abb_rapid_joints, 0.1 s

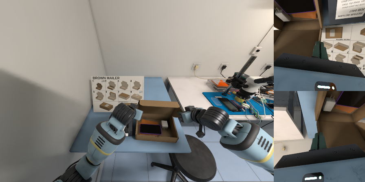R joints 45 52 -33 122 36 -67 28, 526 -263 920, 67 19 -72, -32 94 -5, 2. L joints 47 -1 -36 108 1 -87 15, 542 6 922, 66 -23 -72, 39 92 7, 2. Torso joints 454. Base. Camera 170 1 1381, 78 0 -63, 0 -100 0
T_ROB_R: MoveAbsJ [45.3,51.7,-32.8,121.9,36.1,-67.3,27.9], vmax, fine, tool0;
T_ROB_R: g_MoveTo 2.4;
T_ROB_L: MoveAbsJ [47.0,-0.6,-36.1,107.7,1.0,-87.2,14.5], vmax, fine, tool0;
T_ROB_L: g_MoveTo 2.3;
Set_torso [453.8];
Set_base [0.0,0.0,0.0];

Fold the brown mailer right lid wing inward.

T_ROB_R: MoveAbsJ [41.5,48.2,-32.6,125.1,24.8,-70.1,37.7], vmax, fine, tool0;
T_ROB_R: g_MoveTo 0.2;
T_ROB_L: MoveAbsJ [43.3,-2.7,-39.2,108.1,-10.1,-84.6,22.3], vmax, fine, tool0;
T_ROB_L: g_MoveTo 0.9;
